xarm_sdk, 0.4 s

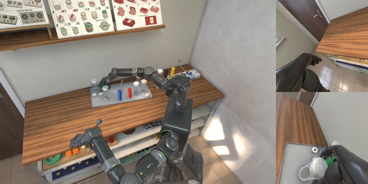R 700 -336 972, 0 0 -100, 100 -3 0, 70, tips 15 4 125, 23 89 126, 7 89 125, -10 40 66, -22 39 59. L 511 340 1109, 0 0 -100, -100 0 0, 96, tips 15 12 123, 21 -106 124, 4 -106 125, -13 -107 122, -28 -104 102. Base. Camera 68 768 2064, 19 -71 -68, -95 -30 4
right.set_servo_cartesian([700.0, -336.1, 972.2, 180.0, 0.1, 88.4])
right.set_gripper_position(622)
right.move_thumb(15.5, 3.8, 124.6)
right.move_index(23.3, 89.1, 125.9)
right.move_middle(6.6, 89.0, 125.3)
right.move_ring(-9.8, 40.1, 65.7)
right.move_little(-21.7, 39.4, 59.1)
left.set_servo_cartesian([510.6, 340.0, 1108.5, 179.9, 0.0, -90.0])
left.set_gripper_position(850)
left.move_thumb(15.1, 12.0, 123.1)
left.move_index(21.1, -105.7, 124.2)
left.move_middle(4.0, -106.2, 125.3)
left.move_ring(-12.5, -106.9, 121.5)
left.move_little(-28.1, -104.4, 102.2)
base.move(0.0, 0.0, 0.0)

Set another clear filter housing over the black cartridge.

right.set_servo_cartesian([700.2, -336.3, 972.1, 180.0, 0.1, 88.4])
right.set_gripper_position(505)
right.move_thumb(14.6, 10.4, 124.6)
right.move_index(23.3, 83.9, 125.9)
right.move_middle(6.5, 79.9, 125.3)
right.move_ring(-9.9, 40.0, 65.6)
right.move_little(-21.3, 39.4, 58.5)
left.set_servo_cartesian([510.9, 340.0, 1108.4, 179.8, 0.0, -90.0])
base.move(0.0, -0.1, 0.0)
